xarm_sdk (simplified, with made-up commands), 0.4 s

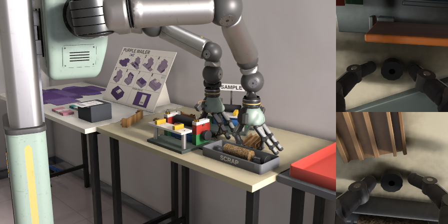R 603 -205 17, 0 0 -100, 53 -85 0, 40, tips 0 -30 145, 23 102 130, 0 28 146, -23 102 129. L 571 3 18, 0 0 -100, -30 95 0, 40, tips 0 30 145, 23 -103 129, 0 -28 146, -23 -102 129. Base. Camera -175 -1300 485, 38 89 -25, 92 -40 -1
right.set_servo_cartesian([603.3, -204.8, 17.4, -179.8, 0.2, 32.0])
right.set_gripper_position(272)
right.move_thumb(0.0, -30.0, 144.6)
right.move_index(23.0, 101.5, 130.2)
right.move_middle(0.0, 28.1, 146.2)
right.move_ring(-23.0, 102.5, 129.3)
left.set_servo_cartesian([571.4, 3.1, 17.7, -179.8, -0.1, -162.6])
left.set_gripper_position(273)
left.move_thumb(0.0, 30.0, 144.5)
left.move_index(23.0, -103.1, 128.6)
left.move_middle(0.0, -28.2, 146.3)
left.move_ring(-23.0, -102.4, 129.0)
base.move(0.0, 0.0, 0.0)

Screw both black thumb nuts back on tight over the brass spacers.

right.set_servo_cartesian([603.2, -204.7, 16.5, -179.8, 0.2, 32.0])
right.set_gripper_position(125)
right.move_thumb(0.0, -18.9, 144.6)
right.move_index(23.0, 103.0, 128.7)
right.move_middle(0.0, 18.4, 146.4)
right.move_ring(-23.0, 101.9, 129.0)
left.set_servo_cartesian([571.4, 3.1, 17.8, -179.8, -0.1, -162.7])
left.set_gripper_position(127)
left.move_thumb(0.0, 20.0, 144.5)
left.move_index(23.0, -103.4, 129.1)
left.move_middle(0.0, -18.1, 146.3)
left.move_ring(-23.0, -103.1, 129.6)
